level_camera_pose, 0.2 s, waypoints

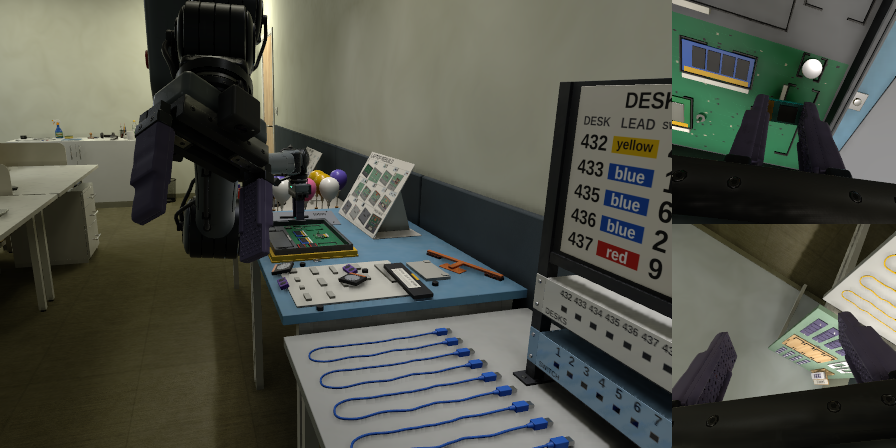R -102 101 381, 8 74 -67, 61 49 62, 94. L -133 420 1754, 0 100 0, -36 0 93, 29. Base. Camera 490, 0 25 97, 100 -1 0
R474525345508574433561549562094 L467605689500600500464500593029 B500500500

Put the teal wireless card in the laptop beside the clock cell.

L465607693501600500472500596023
